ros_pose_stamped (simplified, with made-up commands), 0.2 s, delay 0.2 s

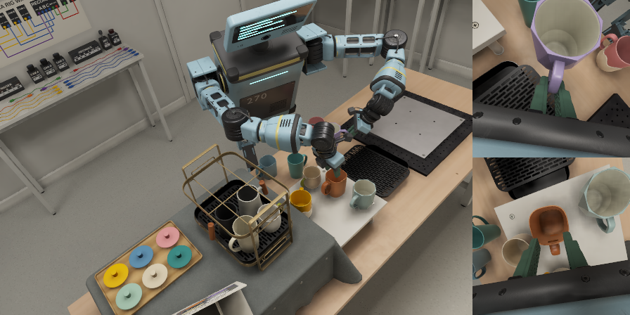R 578 56 253, -7 24 -97, 97 25 0, 37. L 366 247 165, -28 -50 -82, -87 50 -1, 12. Base. Camera 1352 -413 1237, -71 12 -69, 32 93 -16
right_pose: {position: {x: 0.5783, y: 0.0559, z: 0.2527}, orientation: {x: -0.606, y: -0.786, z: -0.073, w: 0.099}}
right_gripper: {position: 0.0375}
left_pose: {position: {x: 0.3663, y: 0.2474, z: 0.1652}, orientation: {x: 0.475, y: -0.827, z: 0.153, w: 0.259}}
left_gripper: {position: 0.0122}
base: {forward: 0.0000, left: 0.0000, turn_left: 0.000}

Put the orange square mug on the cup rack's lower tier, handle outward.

right_pose: {position: {x: 0.5794, y: 0.0487, z: 0.2490}, orientation: {x: -0.606, y: -0.786, z: -0.074, w: 0.098}}
left_pose: {position: {x: 0.3661, y: 0.2473, z: 0.1652}, orientation: {x: 0.475, y: -0.826, z: 0.154, w: 0.260}}
left_gripper: {position: 0.0003}
base: {forward: 0.0001, left: 0.0001, turn_left: 0.000}
